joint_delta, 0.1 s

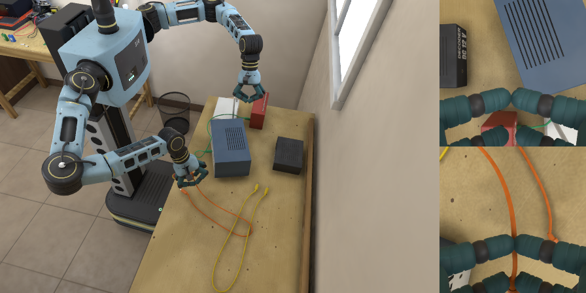R joints 59 72 -78 127 -125 71 23, 432 -256 76, 32 1 -95, -77 -59 -26, 0, tips 19 -6 110, 19 8 110, -19 9 109, -19 -10 109. L joints 97 35 -96 88 102 -69 52, 543 71 208, 12 -33 -94, -99 -3 -12, 0, tips 18 6 110, 19 -9 110, -19 -11 109, -19 10 109. Torso joints 706. Base. Camera 654 -775 946, -16 62 -77, 96 28 2

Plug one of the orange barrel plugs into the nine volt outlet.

R477508510531471497659500t500503497i500496498m500497497r500502499 Lt500498500i500504500m500505500r500495500 B500500500
